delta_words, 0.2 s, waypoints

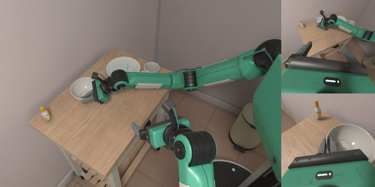R -265 813 643, -83 54 -13, -24 -15 96, 12. L 37 565 363, -40 58 71, 90 13 41, 110. Camera 1743, 0 77 64, 100 0 0

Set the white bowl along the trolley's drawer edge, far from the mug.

R left 1 down 2 tipaway 0 close 12 L left 1
